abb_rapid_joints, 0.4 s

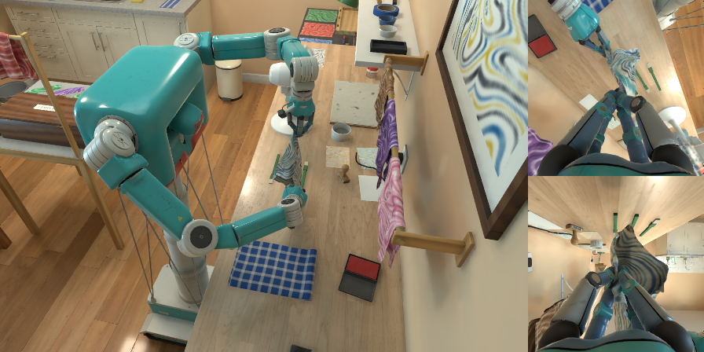R joints 46 25 -53 70 111 -48 -120, 487 16 1068, -1 89 -45, -73 30 62, 3, tips 0 -7 126, 8 0 128, 0 9 126, -3 0 126. L joints 92 31 -65 82 -85 100 -97, 474 62 1290, 0 0 -100, -97 -23 0, 0, tips 0 7 125, 7 0 128, 0 -6 124, -7 0 128. Torso joints 680. Base. Camera 582 -909 2011, -16 71 -69, 98 22 -1
T_ROB_R: MoveAbsJ [46.0,24.8,-53.2,70.3,111.0,-48.3,-119.9], vmax, fine, tool0;
T_ROB_R: g_MoveTo 3.2;
T_ROB_R: Set_thumb [0.0,-7.3,125.7];
T_ROB_R: Set_index [8.0,0.0,128.4];
T_ROB_R: Set_middle [0.0,9.3,125.9];
T_ROB_R: Set_ring [-3.0,0.0,126.5];
T_ROB_L: MoveAbsJ [91.7,31.4,-64.6,82.3,-85.3,99.7,-96.9], vmax, fine, tool0;
T_ROB_L: g_MoveTo 0.0;
T_ROB_L: Set_thumb [0.0,6.5,125.4];
T_ROB_L: Set_index [6.9,0.0,128.0];
T_ROB_L: Set_middle [0.0,-6.1,124.1];
T_ROB_L: Set_ring [-6.7,0.0,127.8];
Set_torso [679.6];
Set_base [0.0,0.0,0.0];

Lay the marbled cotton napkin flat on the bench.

T_ROB_R: MoveAbsJ [52.7,33.7,-56.7,75.2,108.3,-53.0,-114.3], vmax, fine, tool0;
T_ROB_R: g_MoveTo 0.0;
T_ROB_R: Set_thumb [0.0,10.0,115.6];
T_ROB_R: Set_index [-19.7,0.0,113.3];
T_ROB_R: Set_middle [0.0,-15.5,110.6];
T_ROB_R: Set_ring [20.2,0.0,113.7];
T_ROB_L: MoveAbsJ [91.2,32.4,-64.6,85.0,-84.9,99.5,-90.9], vmax, fine, tool0;
T_ROB_L: Set_thumb [0.0,-9.2,115.5];
T_ROB_L: Set_index [-19.3,0.0,112.9];
T_ROB_L: Set_middle [0.0,14.2,111.0];
T_ROB_L: Set_ring [18.9,0.0,112.7];
Set_base [0.2,0.0,0.0];
